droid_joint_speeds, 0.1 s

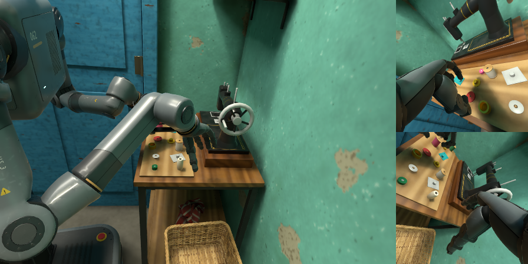R joints 8 29 -25 126 29 -75 -25, 520 -125 135, 31 -16 -94, 49 87 1, 96, tips 17 -13 122, 29 106 123, 6 107 125, -18 107 121. L joints -6 22 -48 126 -36 -96 73, 416 141 96, 13 10 -99, -85 -50 -17, 26, tips 18 -17 108, 27 -75 109, 6 -44 75, -13 -41 66. Torso joints 658. Base. Camera 332 -662 548, 26 82 -50, 96 -25 10

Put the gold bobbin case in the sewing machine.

[0.01, 0.00, 0.00, -0.01, 0.01, 0.00, 0.00, 0.00, 0.000, 0.000, 0.000, 0.000, 0.000, 0.000, 0.000, 0.000, 0.000, 0.000, 0.000, 0.000, 0.07, 0.05, -0.20, -0.21, 0.26, -0.04, -0.34, 0.73, 0.000, 0.000, 0.000, 0.000, 0.000, 0.000, 0.000, 0.000, 0.000, 0.000, 0.000, 0.000, -0.001, 0.000, 0.000, 0.00]
